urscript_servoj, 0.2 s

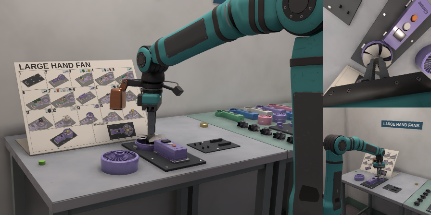R joints -28 2 108 0 70 -46, 593 278 64, 1 0 -100, -96 27 -1, 12. Camera -556 429 373, 97 -15 -20, -15 -99 2
servoj([-0.4814, 0.0384, 1.8802, -0.0014, 1.2134, -0.8116])
rq_move(227)

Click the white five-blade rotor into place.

servoj([-0.4796, 0.0431, 1.8818, 0.0011, 1.2176, -0.8142])
